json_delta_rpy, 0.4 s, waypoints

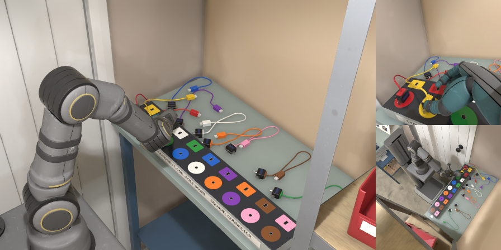R 452 177 941, 2 78 -62, 100 0 3, 20, tips 13 17 104, 12 63 105, 6 36 62. Base. Camera -155 -722 1838, 48 59 -65, 78 -62 1

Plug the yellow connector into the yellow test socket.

{"arm": {"position": {"x": 30.7, "y": 4.8, "z": 53.4}, "rotation": {"roll": -11.5, "pitch": -7.7, "yaw": 9.9}, "grip": 0.26, "thumb": {"thumb_x": -0.2, "thumb_y": -0.1, "thumb_z": 0.0}, "index": {"index_x": 0.0, "index_y": -0.3, "index_z": 0.0}, "middle": {"middle_x": 0.0, "middle_y": 0.0, "middle_z": 0.6}}, "base": {"forward": 0.0, "left": 0.1, "turn_left": 0.0}}
